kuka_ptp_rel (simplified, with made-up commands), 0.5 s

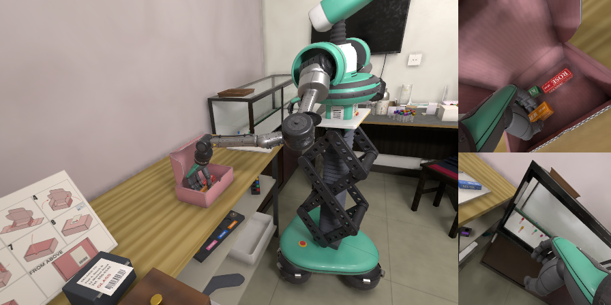R joints -34 39 20 136 37 -58 10, 353 -313 114, 10 1 -100, 99 13 10, 40, tips 15 19 124, 21 74 125, 4 74 125, -13 74 122, -27 77 109. L joints -23 54 29 85 62 -64 -12, 326 599 43, -26 -5 -97, -95 -17 26, 19, tips 15 -28 124, 21 -61 126, 5 -61 125, -12 -59 122, -27 -58 109. Torso joints 333. Base. Camera -314 1124 563, 61 -67 -41, -76 -64 -10

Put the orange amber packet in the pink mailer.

R: PTP_REL {A1 0.13, A2 0.02, A3 -0.15, A4 0.03, A5 -0.16, A6 -0.11, A7 0.12}
R: GRIP(39.8)
L: PTP_REL {A1 1.83, A2 -0.60, A3 -2.65, A4 -2.60, A5 -0.32, A6 2.00, A7 -1.19}
L: GRIP(3.8)
